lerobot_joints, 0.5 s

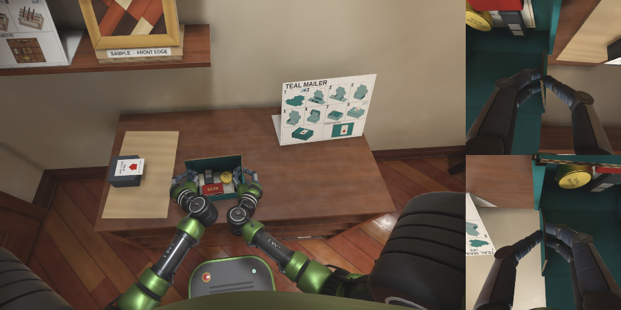R joints -42 -15 91 -78 -73 -7, 487 -87 132, 91 12 -39, -16 99 -6, 0, tips 0 -7 144, 12 9 146, -12 6 145. L joints -37 -17 105 -65 -80 -29, 480 122 162, 81 -3 -59, 7 100 4, 0, tips 0 8 144, 12 -8 147, -12 -5 145. Torso joints 708. Base. Camera 96 -8 956, 49 -6 -87, -11 -99 0
{"right_j1.pos": -42.4, "right_j2.pos": -15.1, "right_j3.pos": 90.6, "right_j4.pos": -78.1, "right_j5.pos": -73.3, "right_j6.pos": -7.1, "right_grip.pos": 0, "right_thumb_x.pos": 0.0, "right_thumb_y.pos": -6.7, "right_thumb_z.pos": 144.4, "right_index_x.pos": 11.5, "right_index_y.pos": 8.6, "right_index_z.pos": 146.1, "right_middle_x.pos": -11.5, "right_middle_y.pos": 6.0, "right_middle_z.pos": 145.1, "left_j1.pos": -37.1, "left_j2.pos": -16.7, "left_j3.pos": 104.8, "left_j4.pos": -64.9, "left_j5.pos": -80.1, "left_j6.pos": -29.1, "left_grip.pos": 0, "left_thumb_x.pos": 0.0, "left_thumb_y.pos": 7.6, "left_thumb_z.pos": 143.7, "left_index_x.pos": 11.5, "left_index_y.pos": -7.7, "left_index_z.pos": 146.5, "left_middle_x.pos": -11.5, "left_middle_y.pos": -5.0, "left_middle_z.pos": 144.8, "t1.pos": 707.5, "forward.pos": 0.0, "left.pos": 0.0, "turn_left.pos": 0.0}

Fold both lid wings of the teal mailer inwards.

{"right_j1.pos": -46.1, "right_j2.pos": -11.0, "right_j3.pos": 69.1, "right_j4.pos": -95.8, "right_j5.pos": -78.7, "right_j6.pos": 23.4, "right_grip.pos": 0, "right_thumb_x.pos": 0.0, "right_thumb_y.pos": 15.4, "right_thumb_z.pos": 131.1, "right_index_x.pos": 11.5, "right_index_y.pos": -13.5, "right_index_z.pos": 135.1, "right_middle_x.pos": -11.5, "right_middle_y.pos": -6.7, "right_middle_z.pos": 138.3, "left_j1.pos": -45.2, "left_j2.pos": -19.4, "left_j3.pos": 92.1, "left_j4.pos": -78.6, "left_j5.pos": -79.9, "left_j6.pos": -2.7, "left_grip.pos": 0, "left_thumb_x.pos": 0.0, "left_thumb_y.pos": -12.4, "left_thumb_z.pos": 132.8, "left_index_x.pos": 11.5, "left_index_y.pos": 12.6, "left_index_z.pos": 135.3, "left_middle_x.pos": -11.5, "left_middle_y.pos": 7.3, "left_middle_z.pos": 139.0, "t1.pos": 707.5, "forward.pos": 0.0, "left.pos": 0.1, "turn_left.pos": 0.0}
